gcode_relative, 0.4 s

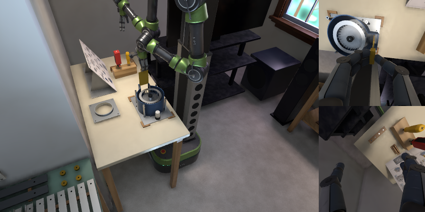R 180 -577 1122, 0 1 -100, 57 82 1, 126, tips 0 -75 145, 12 74 146, -12 75 146. L 230 -45 1060, -2 5 -100, 2 -100 -5, 7, tips 0 13 145, 12 -11 146, -12 -11 147. Base. Camera 604 1048 1867, -29 -64 -71, -91 41 1

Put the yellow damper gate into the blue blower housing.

T2 G91 G1 X0.3 Y0.0 Z-7.2 A0.0 B0.0 C0.0 S0.0
